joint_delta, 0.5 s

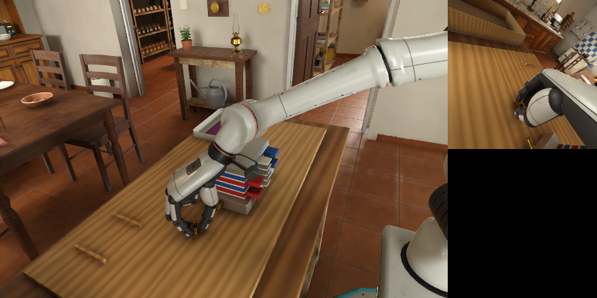R joints -14 10 107 19 37 -55, 620 220 38, 0 0 -100, 78 63 0, 13, tips 22 50 176, 33 84 178, 9 83 178, -14 57 91, -30 56 82. Torso joints 379. Base. Camera 302 627 566, 41 -75 -52, -89 -46 -5

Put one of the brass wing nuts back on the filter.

R502490489480523509488t501519494i499492497m499490495r500501492l500501494 B500500500
